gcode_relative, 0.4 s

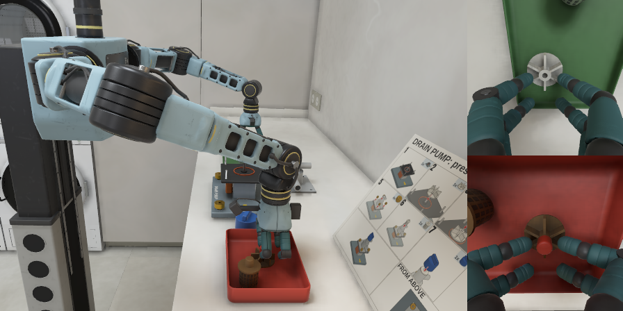R 492 -294 16, 0 0 -100, 0 100 0, 25, tips 19 -21 109, 19 21 109, -19 21 109, -19 -21 109. L 495 408 37, 0 -1 -100, -100 -1 0, 29, tips 18 23 131, 19 -22 131, -19 -22 131, -19 22 131. Base. Camera 377 -920 463, 4 94 -34, 100 -3 4

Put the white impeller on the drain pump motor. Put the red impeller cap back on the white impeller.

T1 G91 G1 X0.0 Y0.0 Z0.0 A0.0 B0.0 C0.0 S25.6
T2 G91 G1 X0.6 Y0.0 Z-9.6 A0.0 B0.0 C0.0 S29.1
